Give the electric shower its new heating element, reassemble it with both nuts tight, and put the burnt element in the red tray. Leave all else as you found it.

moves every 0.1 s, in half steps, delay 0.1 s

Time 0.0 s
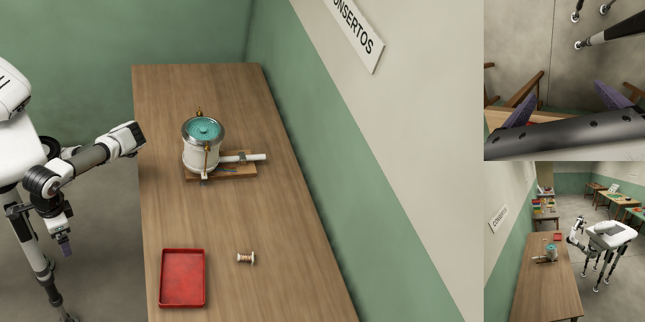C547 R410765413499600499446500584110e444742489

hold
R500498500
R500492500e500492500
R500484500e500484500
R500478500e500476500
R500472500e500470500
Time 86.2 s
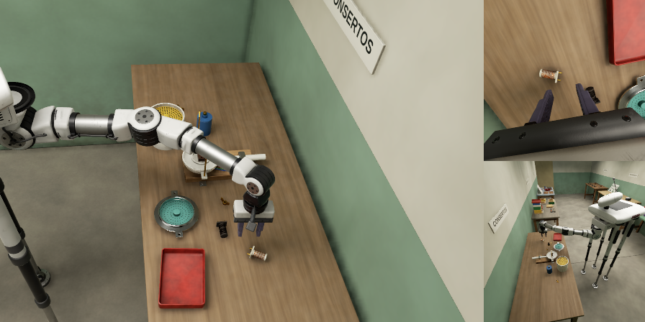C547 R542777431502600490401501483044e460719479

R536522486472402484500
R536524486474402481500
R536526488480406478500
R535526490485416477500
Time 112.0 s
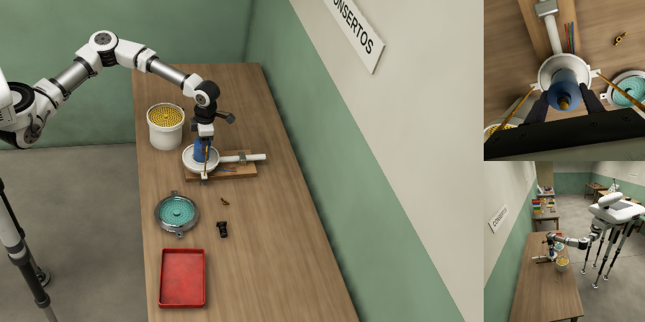C547 R501771514500600500520500402057e418707551

hold
R500500500
hold
hold
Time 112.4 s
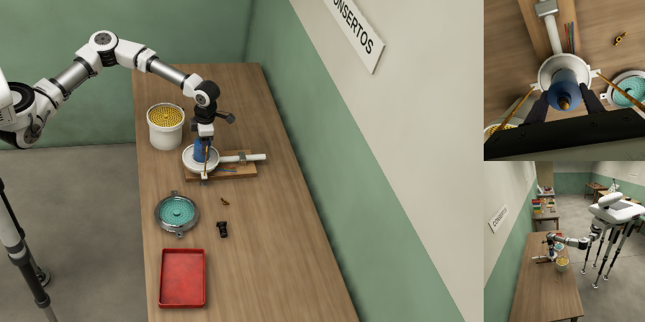C547 R501771514500600500520500402057e418707551

hold
R500500500500500500519
hold
hold
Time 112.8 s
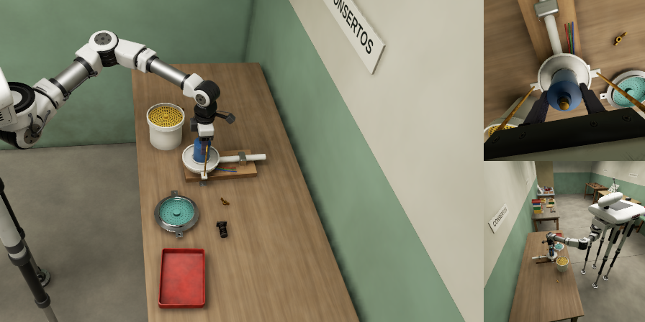C547 R501771514500600500520500402057e418707551

hold
hold
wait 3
R500498500
R500486500e500486500
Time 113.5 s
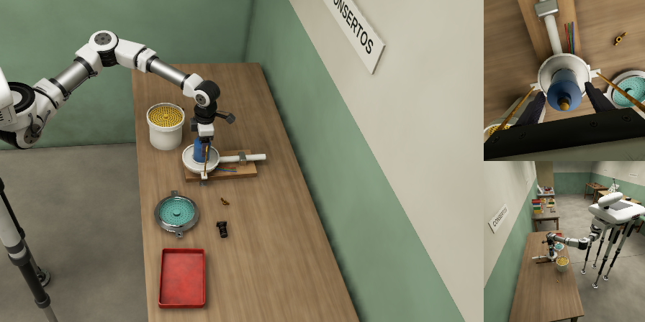C547 R501771514500600500520500402076e418707551

R500468500e500468500
R500454500e500456500
R500448500e500454500
R500448500e500452500
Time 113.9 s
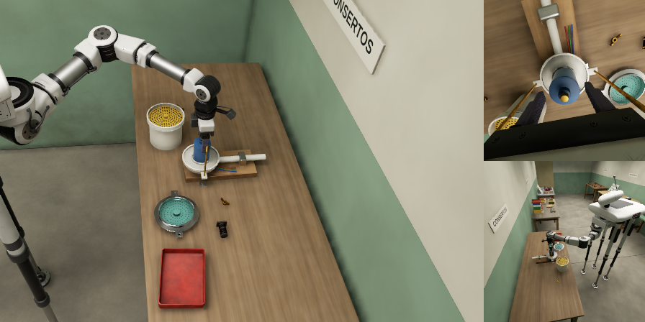C547 R501765514500600500520500402076e418701551

R500454500e500454500
R500468500e502460501
R500486500
hold
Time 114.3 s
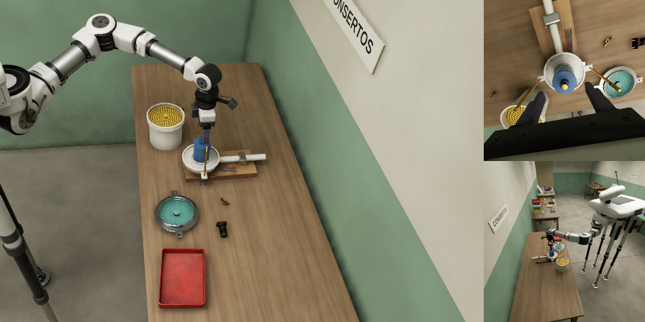C547 R501755514500600500520500402076e418691551

hold
hold
hold
R496476502500504500460
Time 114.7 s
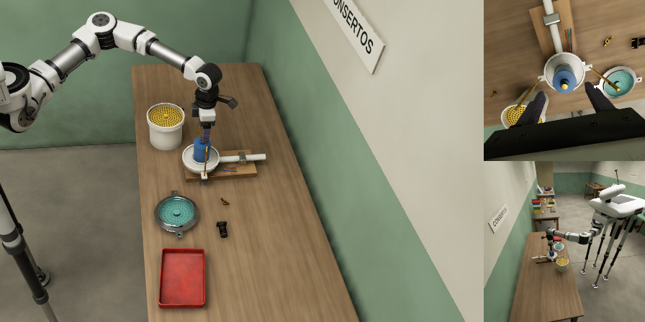C547 R501755514500600500520500402076e418691551

R489454507500512500460
R473448517500528500460
R457454526500542500500
R445472535499550502500
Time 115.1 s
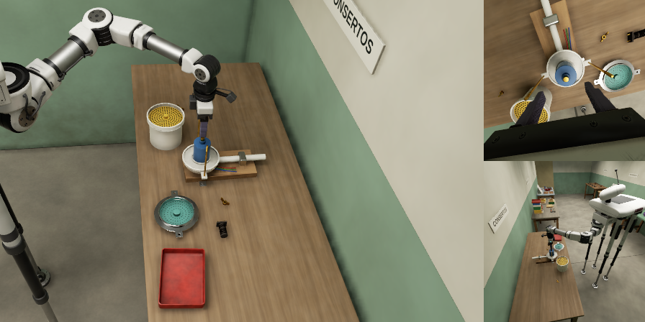C547 R498747516500600500510500401076e415687552

R439488538500554503460
R438502537500554503471
R438510537500554500500
R438516537499554502500
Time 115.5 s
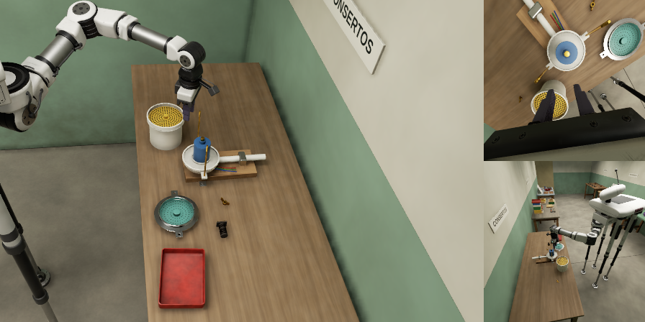C547 R486744524500600500472500404036e403687558

R439518538499554502500
R441522536500554500500
R441524536500554500500
R441524536500556503500
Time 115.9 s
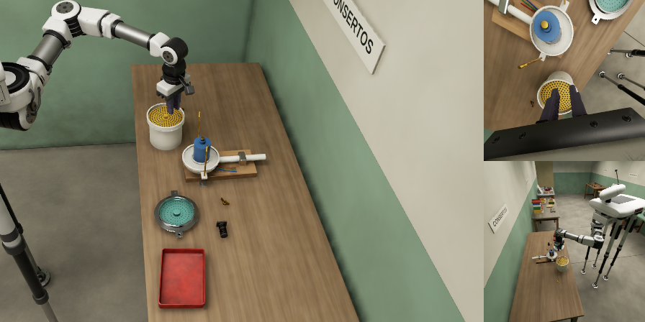C547 R473748532501600500437500423020e388692564

R441524536500556503500
R442528535499554502500
R442532535500552500500
R443540533500546500500
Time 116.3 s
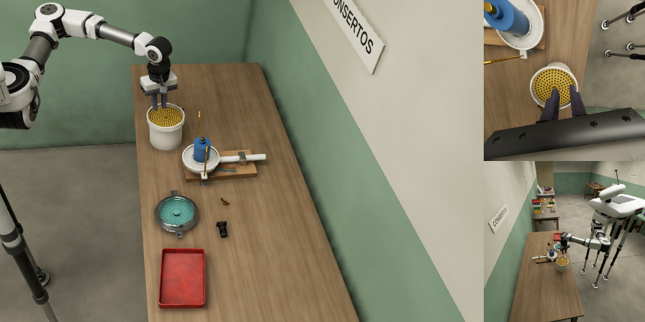C547 R460753540500600500411500454020e374697567

R447546532500536500500
R468546520499520502500
R488538508
R499524502
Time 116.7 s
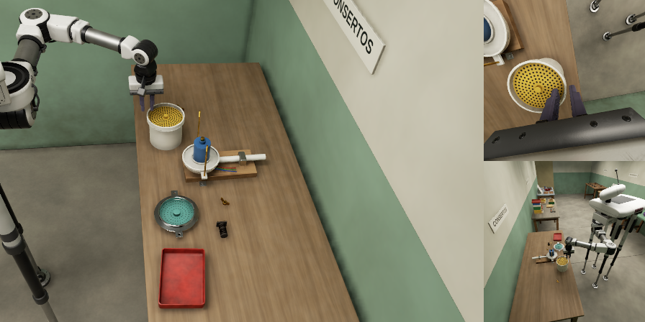C547 R450763546500600500402500479020e362704567

hold
hold
hold
hold
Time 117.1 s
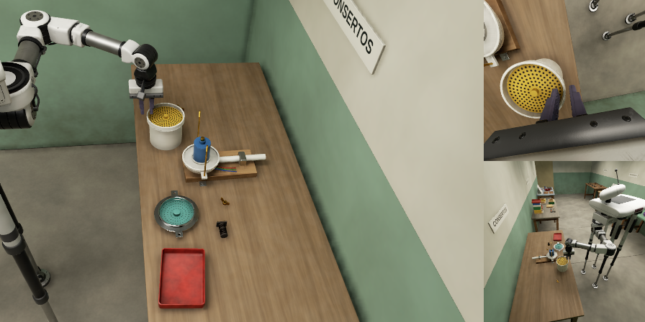C547 R450765546500600500402500479020e362705567

hold
hold
R500514500501502498500
R502528501
R502532501
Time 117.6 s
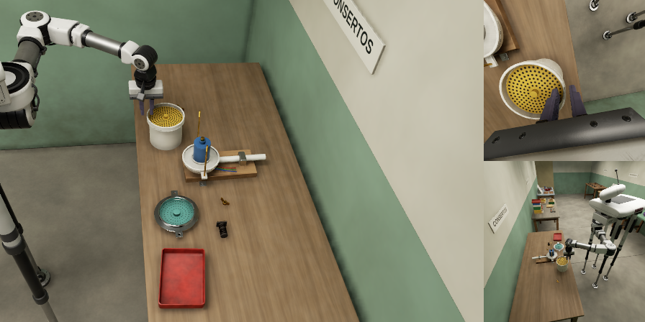C547 R450767546500600500402501480020e362705567

R500526500
R500516500
hold
hold
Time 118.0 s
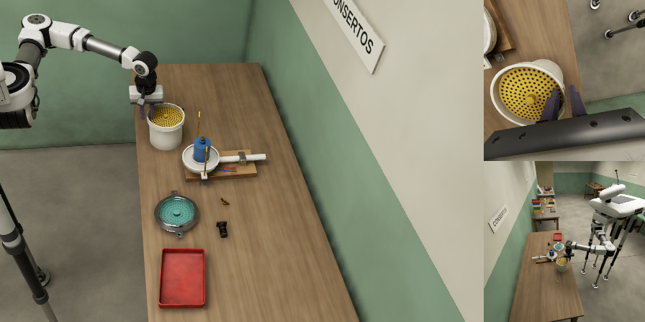C547 R450772546501600500402501480020e362708567

R500500500500500500480
hold
hold
hold
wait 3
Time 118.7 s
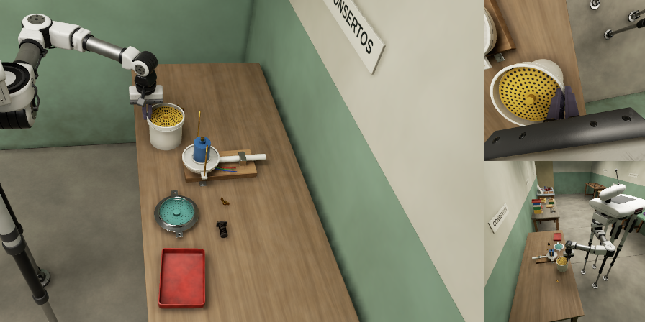C547 R450772546501600500402501480005e362708567

hold
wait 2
R500476500
R500450497e501480498
R502420494502500501500e504466498
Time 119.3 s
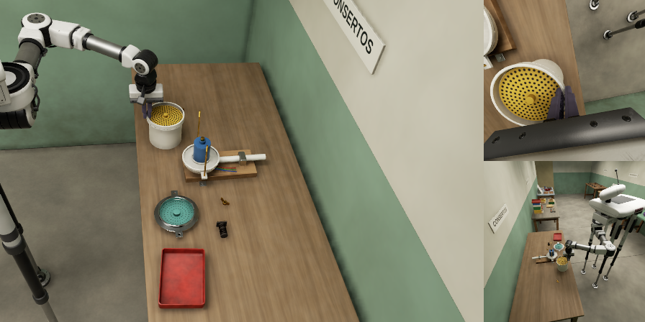C547 R450769546500600500402500480005e362707567

R505402488
R507394480500500503500
R510396469
R514404455499500502500
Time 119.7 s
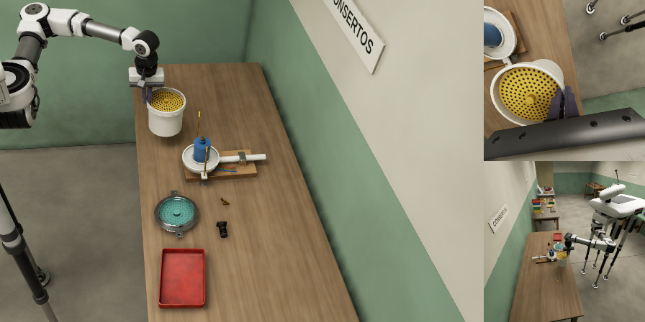C547 R451748543498600500402498480005e364698567

R519414440497498503500
R523430426499498504500
R528442417500500503500
R535452412
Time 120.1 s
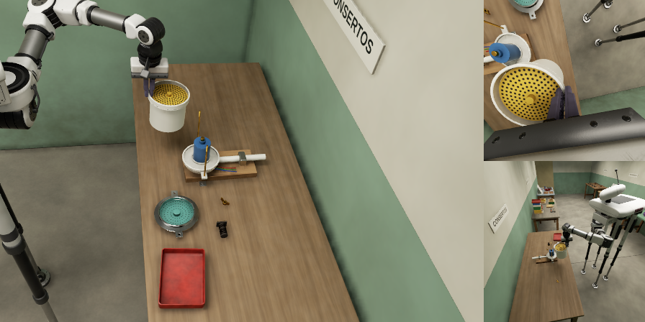C547 R455731529495600499402495479005e374687564

R542460413499500502500
R557466423497500503500
R572472443
R586482473499500502500
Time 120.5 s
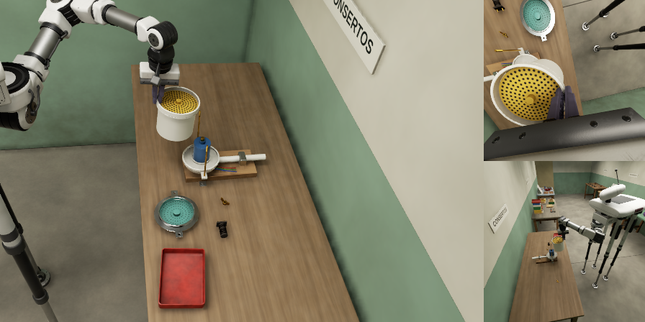C547 R468723510492600498402492480005e396678557

R591496498
R582516511502500501500
R564534514
R538558511
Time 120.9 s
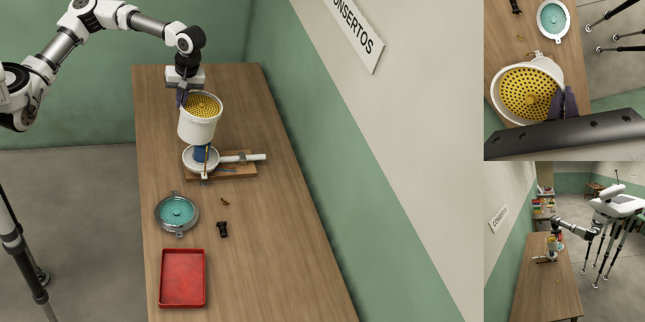C547 R483724510490599498403490480005e408679553

R515578507
R502592504
R499594502498500499500
R497574500
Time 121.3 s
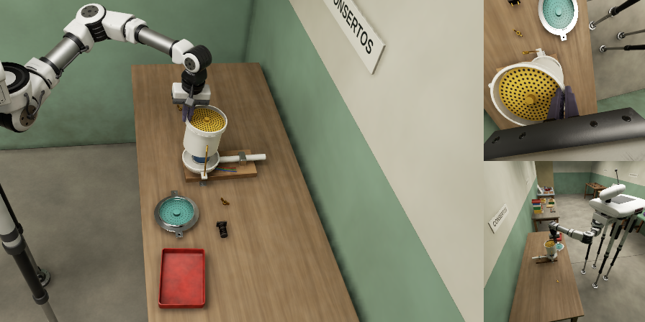C547 R487741512490600499403490480005e412686554

R498550499
R500524500
hold
hold
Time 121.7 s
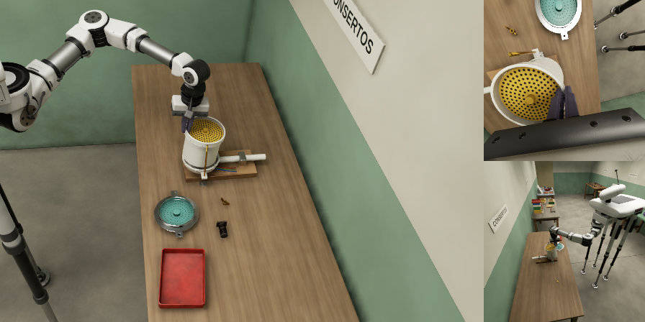C547 R486751511490600498403490480005e412692555

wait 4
R502500501501500498500
R504502501
R504504501
R503506500
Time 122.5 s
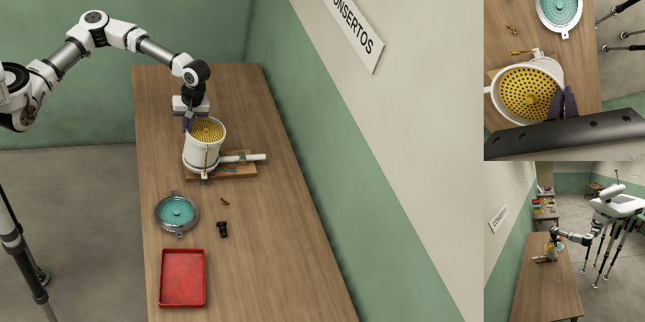C547 R487751512491600498403491479005e412692555

R503506500
R504502501
R504500501
R504500501500500497500
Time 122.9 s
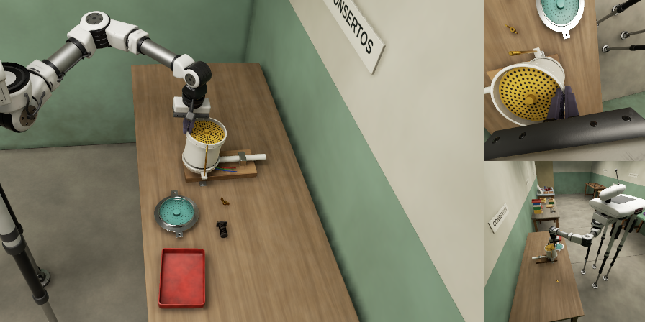C547 R488752512491600498403491480005e413693555

R502504501501500496500
R497506500501500493500
R494506498502500491500
R494506498502500491500
